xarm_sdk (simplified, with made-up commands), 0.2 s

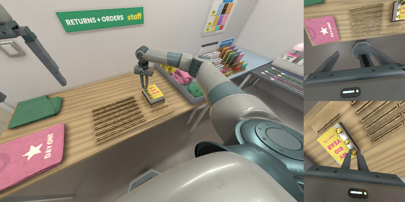R 703 -276 935, 0 0 -100, 68 73 0, 21. L 461 154 1279, 0 0 -100, 0 -100 0, 128. Base. Camera 126 -37 1463, 59 -31 -75, -46 -89 0
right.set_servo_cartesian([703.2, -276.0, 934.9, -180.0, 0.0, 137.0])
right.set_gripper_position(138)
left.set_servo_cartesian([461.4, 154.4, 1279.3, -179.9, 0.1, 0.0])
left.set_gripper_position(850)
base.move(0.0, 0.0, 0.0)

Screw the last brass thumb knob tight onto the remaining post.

right.set_servo_cartesian([702.7, -277.7, 932.0, -180.0, 0.0, 137.6])
right.set_gripper_position(98)
left.set_servo_cartesian([461.4, 154.6, 1279.3, -179.9, 0.1, 0.0])
